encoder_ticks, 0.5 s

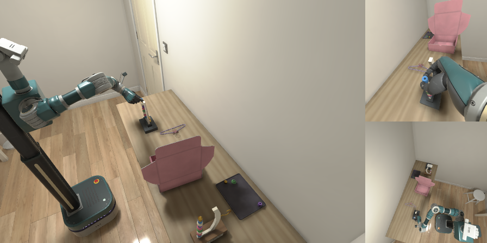R joints 105 8 -124 86 -115 96 11, 650 -68 222, 70 -10 -70, -13 -99 1, 5, tips 15 32 124, 16 59 126, 7 45 63, -10 43 56, -22 42 51. Torso joints 725. Base. Camera 240 -1211 1000, 42 64 -65, 82 -58 -4
3243,2139,632,3026,737,3144,2178,5,15,32,124,16,59,126,7,45,63,-10,43,56,-22,42,51,725,0,0,2048

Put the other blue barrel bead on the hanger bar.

3232,2135,627,3022,731,3140,2187,0,16,44,121,18,47,121,7,45,63,-10,43,56,-22,42,50,725,0,0,2048
